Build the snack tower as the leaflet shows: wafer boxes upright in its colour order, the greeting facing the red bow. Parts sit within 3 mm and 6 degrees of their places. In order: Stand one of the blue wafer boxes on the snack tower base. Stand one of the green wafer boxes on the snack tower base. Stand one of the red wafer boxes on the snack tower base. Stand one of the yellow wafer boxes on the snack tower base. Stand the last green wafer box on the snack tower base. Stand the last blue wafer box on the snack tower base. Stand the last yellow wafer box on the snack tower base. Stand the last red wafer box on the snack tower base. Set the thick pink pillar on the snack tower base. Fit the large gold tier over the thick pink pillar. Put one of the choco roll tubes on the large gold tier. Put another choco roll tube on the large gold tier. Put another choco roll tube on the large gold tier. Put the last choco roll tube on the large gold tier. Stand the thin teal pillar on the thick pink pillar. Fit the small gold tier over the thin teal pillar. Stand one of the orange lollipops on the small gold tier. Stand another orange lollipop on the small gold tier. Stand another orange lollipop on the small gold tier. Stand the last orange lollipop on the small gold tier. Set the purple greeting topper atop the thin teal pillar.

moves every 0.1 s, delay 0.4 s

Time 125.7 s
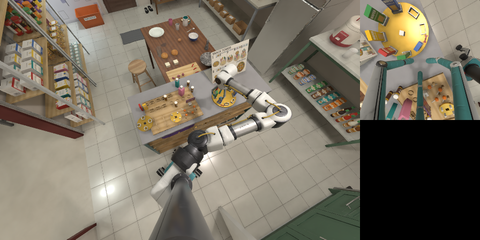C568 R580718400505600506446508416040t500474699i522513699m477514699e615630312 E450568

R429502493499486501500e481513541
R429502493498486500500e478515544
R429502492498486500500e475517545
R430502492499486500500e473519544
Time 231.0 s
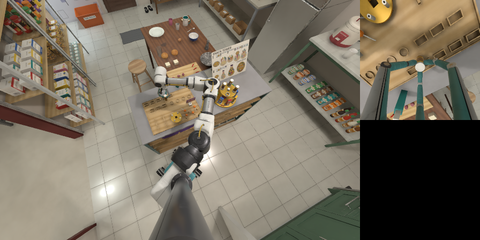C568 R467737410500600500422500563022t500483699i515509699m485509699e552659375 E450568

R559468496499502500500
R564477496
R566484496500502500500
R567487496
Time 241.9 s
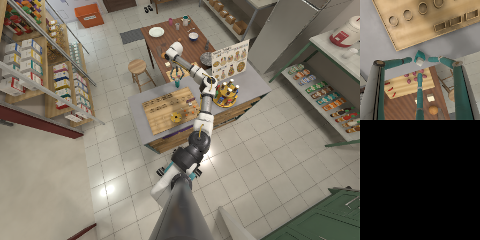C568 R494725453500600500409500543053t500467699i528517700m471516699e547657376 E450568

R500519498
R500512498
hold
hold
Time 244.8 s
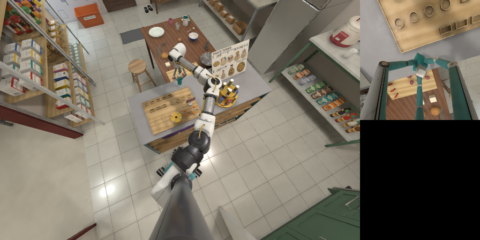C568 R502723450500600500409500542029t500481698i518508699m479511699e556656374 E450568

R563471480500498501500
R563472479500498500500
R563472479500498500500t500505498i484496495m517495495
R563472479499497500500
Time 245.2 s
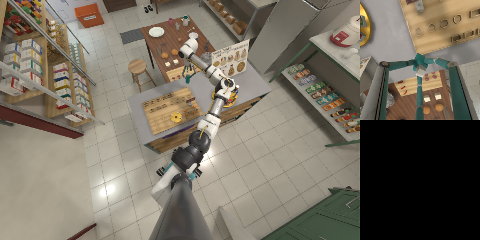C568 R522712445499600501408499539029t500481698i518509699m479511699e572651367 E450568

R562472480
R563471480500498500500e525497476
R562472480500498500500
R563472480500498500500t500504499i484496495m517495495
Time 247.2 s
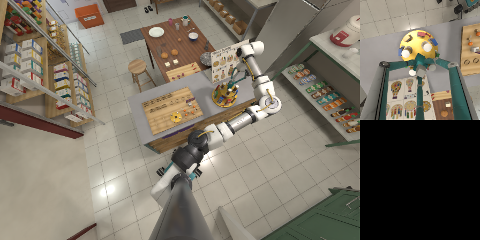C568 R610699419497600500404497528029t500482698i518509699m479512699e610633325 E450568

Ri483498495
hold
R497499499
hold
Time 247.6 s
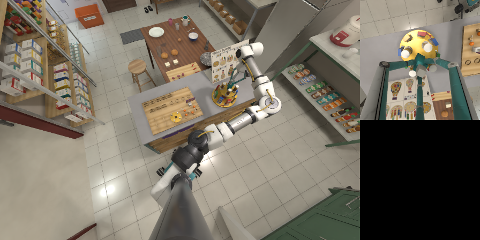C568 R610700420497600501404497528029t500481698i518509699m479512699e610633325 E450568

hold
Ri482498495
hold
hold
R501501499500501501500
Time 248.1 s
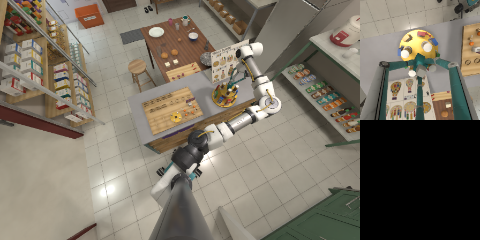C568 R610700420497600501404497528029t500481698i518510699m479512699e610633325 E450568

R502503499501503502500
R502504499
R501504499
R500503498
R499504498
R499506498t501501500
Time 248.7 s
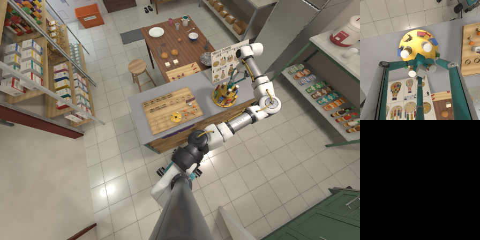C568 R610701420496600501405496529029t500481698i518510699m479512699e610633325 E450568

R499509499
R499511499
R499512499
R499509499
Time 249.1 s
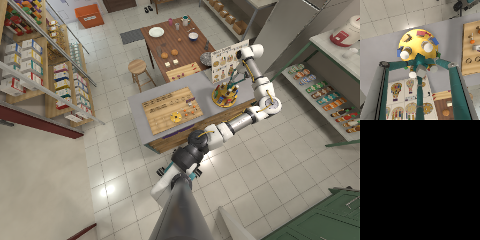C568 R610703420495600502405495531029t500481698i518510699m479512699e610634325 E450568

hold
hold
hold
Rt500501500i491499498m509498498
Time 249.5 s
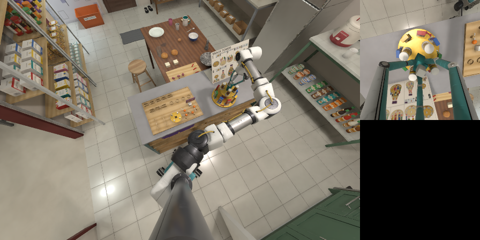C568 R610706420495600502405495531030t500481698i518510699m479512699e611634325 E450568

R499501499t500499500i500500501m500500501
Ri501500500m499500500
Rt500498500i501501500m499501500
Rt500497500i501501499m499501499
Rt500497500i502502500m498502500
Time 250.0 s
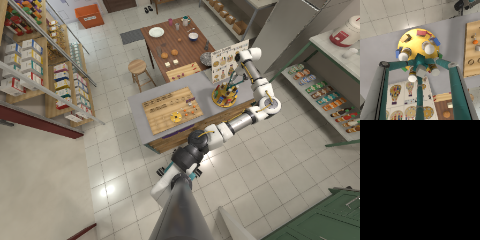C568 R611707420495600502405495531030t500481698i519510699m478512699e611635325 E450568

Rt500493501i507505500m495504500
Rt500493501i506504500m496503500
Rt500494501m499501500
hold
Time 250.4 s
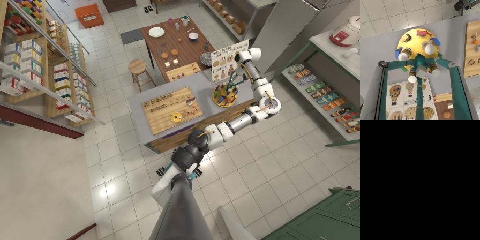C568 R611708420495600502405495531035t500478698i521511699m477513699e611635325 E450568

hold
hold
R499490499
R499480499
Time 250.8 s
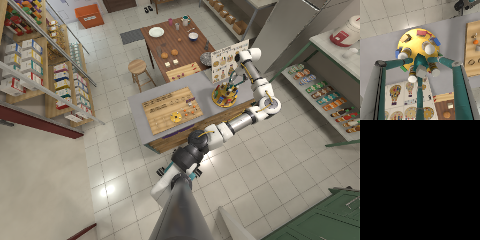C568 R610708420495600502405495531048t500471699i527515699m473516699e611635325 E450568

R499469499
R499463499
R499465499
R499471499
R498482499
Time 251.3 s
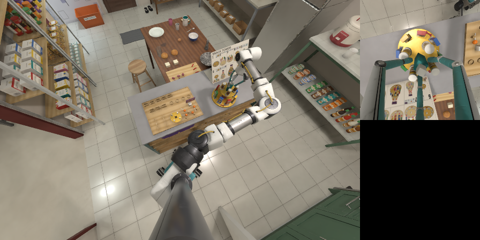C568 R610707420495600502405495531048t500470699i527515699m474515699e610634325 E450568

hold
hold
hold
hold
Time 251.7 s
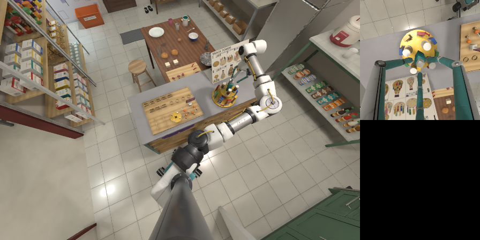C568 R611696420495600502405495531048t500470699i527515699m474515699e610632325 E450568

R499496498
R499490498e497492506
R500481498e497482506
R500472499e497473506
R499468499e497470506
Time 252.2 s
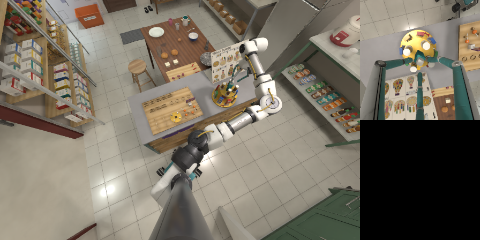C568 R610693420495600502405495531048t500470699i527515699m474515699e610632326 E450568

R498467499e497469507
R498469499e497469506
R498470499e497470506
R499474499e497471506
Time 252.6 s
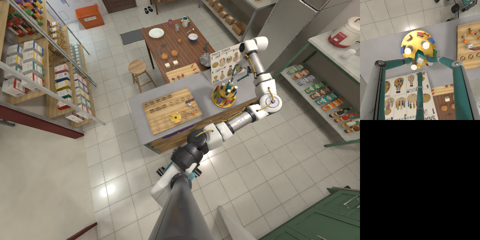C568 R610691420495600502405495531048t500470699i527515699m474515699e609630326 E450568

R499481499e497477506
Re497487506
hold
hold
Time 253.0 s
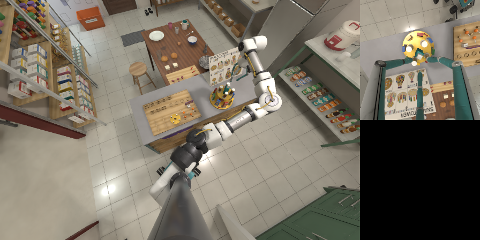C568 R608691421495600502405495531048t500470699i527515699m474515699e607630327 E450568

hold
hold
R489498494500501500500t500495500i504503500m496503500
R478500489t500489500i509506500m491505500
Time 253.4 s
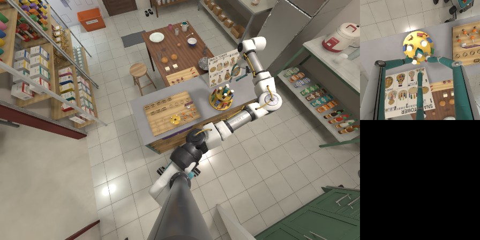C568 R608693422495600502405495531048t500470699i527515699m474515699e607628327 E450568

R462507481500503500500t500485500i513508500m487508500
R451514476500504500500t500484500i514508500m485508500
R444521472499504500500t500483500i514509500m485509500
R441525472499504500500t500483500i515509500m485509500
R440528471499504500500t500486500i512507500m488507500
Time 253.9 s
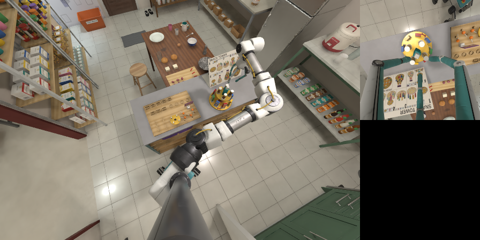C568 R604693420495600502405495532064t500461700i533519699m467519699e607627325 E450568

R441528472499505500500
R441528471499505500500
R441528471500504500500
R441528471500504500500m499500500e497504510
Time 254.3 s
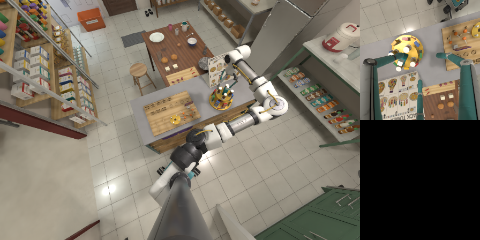C568 R586700411496600501407496536109t500438700i553531700m448531700e610626320 E450568

R441528471499504500500e497507513
R440527472499504500500
R441528472499504500500
R441528472500505500500
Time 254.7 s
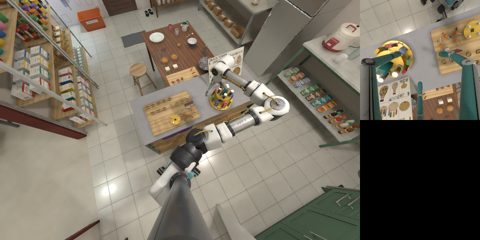C568 R567710402497600501409497541119t500433700i557533700m443533700e610624318 E450568

R441528471500505500500
R441528471500505500500
R441528471499504500500e484518536
R441528472499504500500e482522538
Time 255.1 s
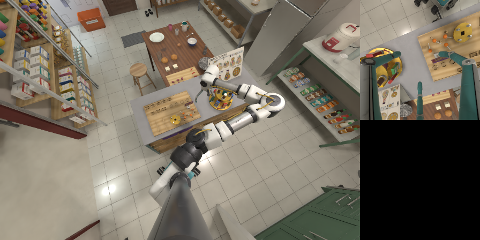C568 R547720393498600501411498546119t500433700i557533700m443533700e609626323 E450568

R441528472500504500500e477526541
R441528471500505500500e473528542
R441529471500505500500e468532543
R442531472500504500500
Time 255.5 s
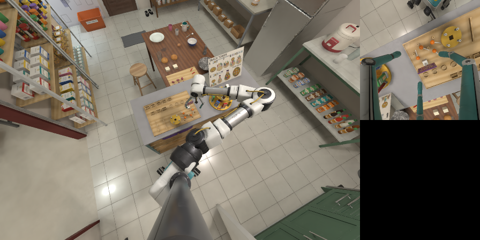C568 R528730383499600500414499551119t500433700i557533700m443533700e604629334 E450568

R445534473500504500500
R450539475500504500500
R458544478
R472542485500502500500
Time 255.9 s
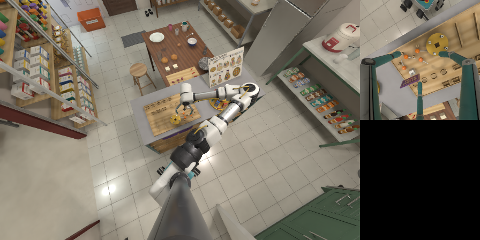C568 R509740374500600500417500555119t500433700i557533700m443533700e595639349 E450568

R484535491
R494522495
hold
hold
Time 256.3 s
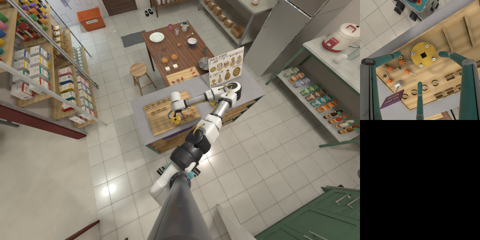C568 R494751367501600500419501559119t500433700i557533700m443533700e581653362 E450568

hold
hold
hold
hold
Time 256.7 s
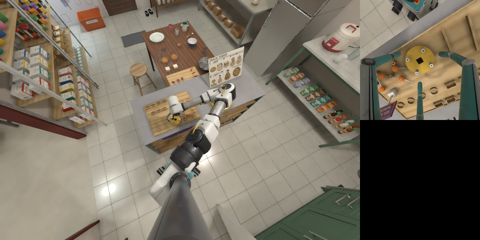C568 R490761365501600500419501559119t500433700i557533700m443533700e576659365 E450568

R501499498
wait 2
R501505499
R501512499
R501518499500499500500
R500520499
R500520499
R500517498
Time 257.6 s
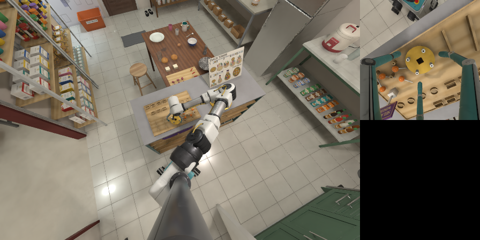C568 R490762365500600500419500559119t500433700i557533700m443533700e577659365 E450568

R500512498
hold
hold
Rt500502500i498499500m502499500
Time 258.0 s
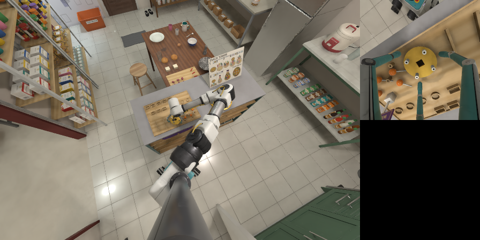C568 R490768365500600500419500559119t500433700i557533700m443533700e575662365 E450568

Rt500505500i496498500m504498500
Rm504498500
Rt500505500i496497500m504498500
Rt500505500i496497500m504498500
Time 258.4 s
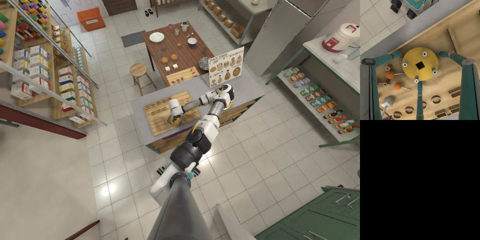C568 R491772365500600500419500559119t500433700i557533700m443533700e575663365 E450568

Rt500505500i496497500m504498500
Rt500505500i496498500m504497500
Rt500505500i496498500m504497500
Rt500502500i497499500m503498500
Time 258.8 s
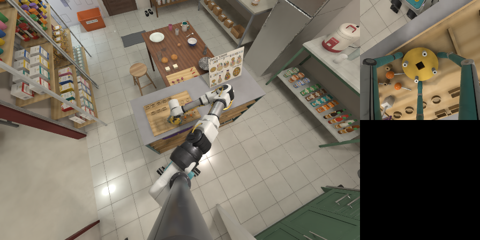C568 R491772365500600500419500559108t500440700i552530700m448530700e575663365 E450568

Rt500506500i491495500m509495500
Rt500510499i486491499m515492499
Rt500512499i484491499m516491499
hold
Rt500510500
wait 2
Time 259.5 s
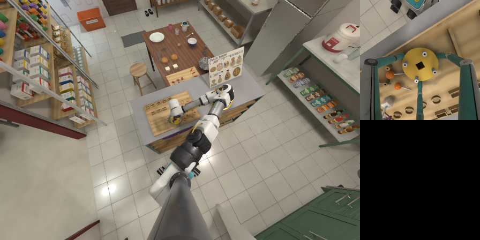C568 R491772365500600500419500559099t500445699i549528700m451528700e575663365 E450568

R501487499
R502474500500501500500
R508457503500502500500
R515447506500503500500
R527445511500504500500
R537448515500506500500
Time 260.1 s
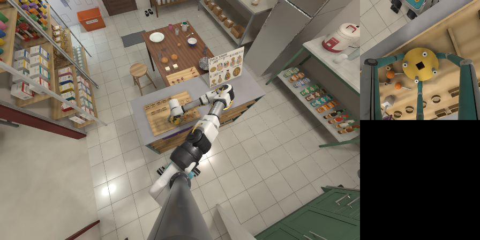C568 R491770365500600500419500559099t500445699i549528700m451528699e575663365 E450568

R546456520500508500500e540457465
R551463522500509500500
R554469524500509500500m516493499
R556473525500510499500
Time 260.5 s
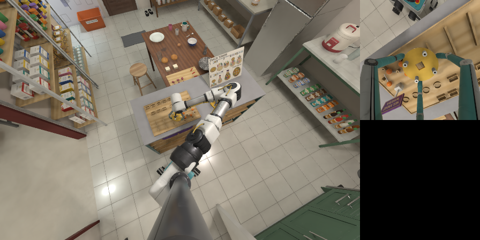C568 R497753368500600500421500562099t500445699i549528700m451528699e582654362 E450568

R557474526500510499500
R557474526500510499500e524476462
R558474526500510500500
R558474526500510500500
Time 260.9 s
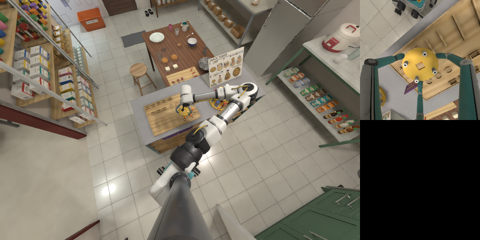C568 R513742376500600500428500569099t500445699i549528700m451529699e594640350 E450568

R558475526500510499500
R557475526500510499500
R557475526500510499500e509491478
R557475526500510500500i484492499m515491499e508495481
